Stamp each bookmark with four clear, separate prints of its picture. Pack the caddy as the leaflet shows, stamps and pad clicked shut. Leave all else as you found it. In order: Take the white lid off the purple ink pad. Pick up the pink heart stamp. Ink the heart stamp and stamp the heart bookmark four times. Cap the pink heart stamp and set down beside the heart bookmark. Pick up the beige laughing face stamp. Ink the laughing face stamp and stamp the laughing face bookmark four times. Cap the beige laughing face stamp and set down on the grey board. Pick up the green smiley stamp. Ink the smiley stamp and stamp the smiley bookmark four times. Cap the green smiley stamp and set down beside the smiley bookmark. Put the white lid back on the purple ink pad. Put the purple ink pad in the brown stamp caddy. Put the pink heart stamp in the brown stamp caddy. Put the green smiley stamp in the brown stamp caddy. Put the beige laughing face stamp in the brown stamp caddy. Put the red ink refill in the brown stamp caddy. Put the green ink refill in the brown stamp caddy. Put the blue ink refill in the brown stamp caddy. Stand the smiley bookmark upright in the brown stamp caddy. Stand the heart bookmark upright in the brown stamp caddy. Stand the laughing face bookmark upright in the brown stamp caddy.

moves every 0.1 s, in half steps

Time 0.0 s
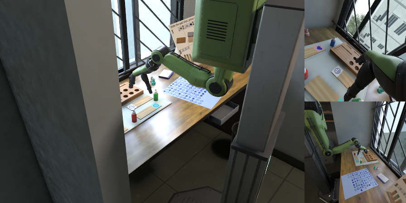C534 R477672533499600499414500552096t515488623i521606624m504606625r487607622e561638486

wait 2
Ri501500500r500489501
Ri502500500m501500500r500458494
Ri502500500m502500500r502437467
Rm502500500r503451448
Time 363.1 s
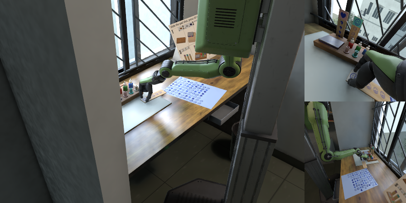C534 R482691543485598488428497569017t520523624i515565625m507545562r490544555e577630512

R544508545509500490500
R546508544509500490500
R546508546509500490500
R544508545509500490500
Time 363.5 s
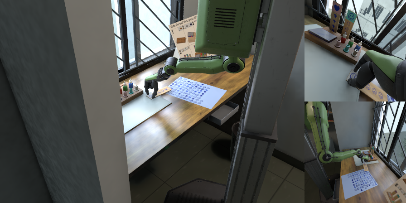C534 R489691550489599493427497569017t520523624i515565625m507545562r490544555e582627519

R540508542507500491500
R532508532505500491500t496510498i502491498m500500501r500499501
R521508522t495501499i501501499m500500504r500498504
Rt495492500i500512500m500499509r500498507
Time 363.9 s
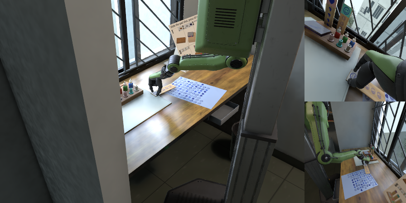C534 R495691557494600497427497569017t520524624i516566625m507545564r490542557e585625523

Rt495489500i499515500m500500508r500500507
Rt494487501i499516501m500500506r500499506
R506508504t494486501i500506500m500500504r500499504
Rt496490500
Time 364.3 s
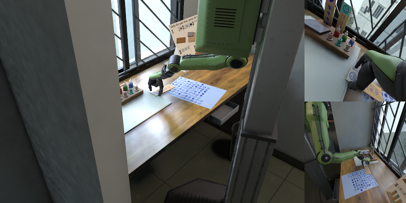C534 R495692558494600497428498569033t517516624i515583626m507544573r490541565e585625523

Rt496490500
hold
Rt496491500
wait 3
R510502504500502500500
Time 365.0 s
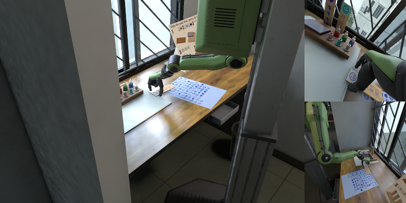C534 R495692558494600497428498569036t514511625i515582625m507544574r490541566e585625523

R513502506498504501500t497494499
R509506505t500500499
R503512503t503505500
R501512502t503506500
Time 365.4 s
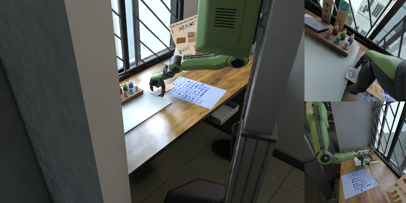C534 R497693558494600496429498570040t513508624i515582625m507544574r490541566e586625523

Rt502504501
hold
hold
R499498496
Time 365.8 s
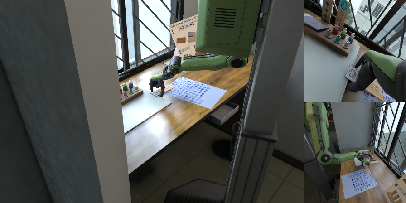C534 R497694558494600496429498570036t515512625i515582625m507544574r490541566e586625523

R496498495t500503500i500496500
Rt500510500i500488500
Rt500510500i500488500
Rt500511500i500488500
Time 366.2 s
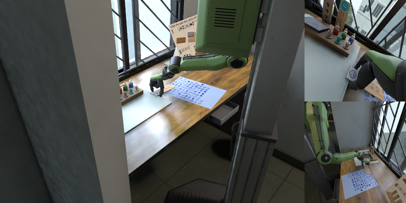C534 R497694558494600496429498570027t515518625i515574626m507544574r490541566e586625523

Rt500502499i500497499
Rm500500498r500500498
Rm500500497r500500497
Rm500500497
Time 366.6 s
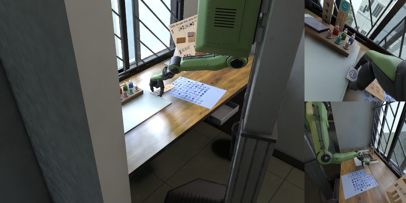C534 R497694558494600496429498570027t515517624i515574625m507544572r490541563e586625523

Rm500500498r500500498
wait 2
R500478500
R501454502503500497500
R503436503505500496500
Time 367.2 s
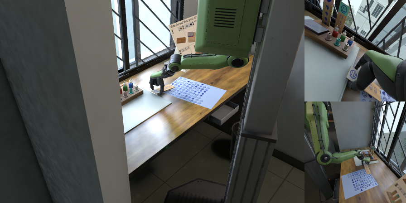C534 R497691558494600497429498570027t515517624i515574625m507544571r490541562e587624524

R503432503505500496500
R507428502504502494500
R509428501506504493500
R513432501504506494500
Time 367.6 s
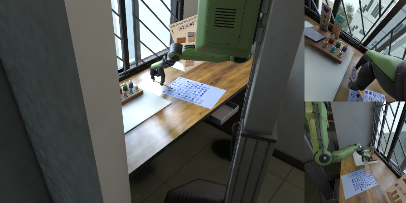C534 R498677559498600500429498571027t515517624i515574625m507544571r490541562e590621529

R516438502503508497500
R519446503503510497500
R520452503502510495500
R532450505504514494500
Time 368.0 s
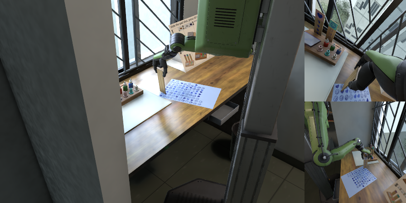C534 R502663560501600503434498575027t515517624i515574625m507544571r490541562e593617535

R544444508504520494500
R558446511503526492500
R565454511505530491500
R563462512505528491500
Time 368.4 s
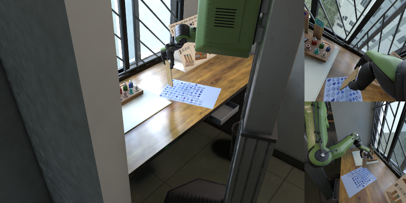C534 R513652562506600505448499585027t515517624i515573625m507544571r490541562e598608545

R553470509506524493500
R533482506505516496500
hold
hold
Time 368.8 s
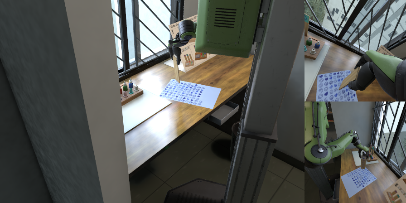C534 R521648563510599507458498591027t515517624i515574625m507544571r490541562e600602550

hold
B498500500
B491500500
B480500500
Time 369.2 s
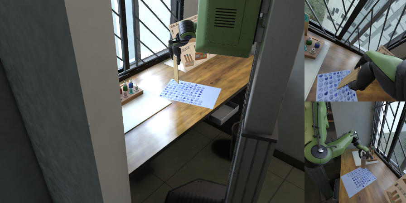C534 R522648563510599507458498591027t515517624i515574625m507544571r490541562e601603550

B468500500
B458500500
B449500499
B441500499
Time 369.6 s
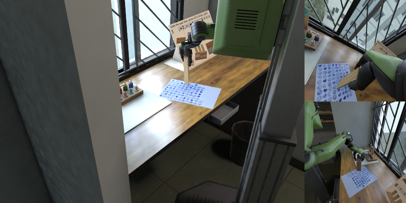C534 R537648558510599507458498591027t515517624i515574625m507544571r490541562e617603544

B435500499
B431500499
B429500499
B429500499
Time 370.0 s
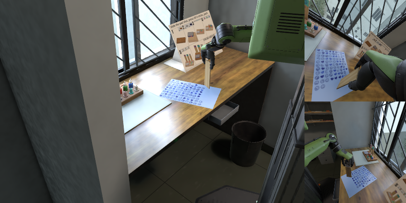C534 R564648549510599507459498591027t515517624i515574625m507544571r490541562e643603536

B430500499
B433500499
B438500499
B444500500
